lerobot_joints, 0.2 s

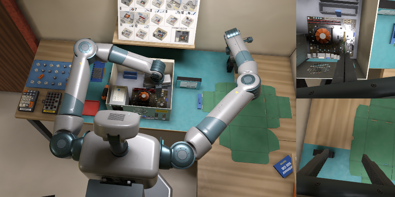R joints 102 44 -117 61 -93 83 -74, 730 -566 1018, 0 -34 -94, -100 0 0, 96. L joints 102 2 -100 104 -82 75 -69, 477 -124 1033, 1 -5 -100, 20 -98 5, 0. Torso joints 761. Base. Camera -242 -152 2401, 45 5 -89, 10 -100 -1
{"right_j1.pos": 101.5, "right_j2.pos": 44.1, "right_j3.pos": -117.0, "right_j4.pos": 60.5, "right_j5.pos": -92.9, "right_j6.pos": 82.7, "right_j7.pos": -74.1, "right_grip.pos": 75, "left_j1.pos": 101.9, "left_j2.pos": 2.1, "left_j3.pos": -100.2, "left_j4.pos": 103.5, "left_j5.pos": -81.7, "left_j6.pos": 75.1, "left_j7.pos": -68.8, "left_grip.pos": 0, "t1.pos": 761.2, "forward.pos": 0.0, "left.pos": 0.0, "turn_left.pos": 0.0}

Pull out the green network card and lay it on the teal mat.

{"right_j1.pos": 101.5, "right_j2.pos": 44.2, "right_j3.pos": -117.0, "right_j4.pos": 60.5, "right_j5.pos": -92.9, "right_j6.pos": 82.7, "right_j7.pos": -74.1, "right_grip.pos": 75, "left_j1.pos": 104.6, "left_j2.pos": 13.5, "left_j3.pos": -97.9, "left_j4.pos": 111.1, "left_j5.pos": -79.3, "left_j6.pos": 73.0, "left_j7.pos": -51.9, "left_grip.pos": 0, "t1.pos": 761.2, "forward.pos": 0.1, "left.pos": 0.0, "turn_left.pos": 0.0}
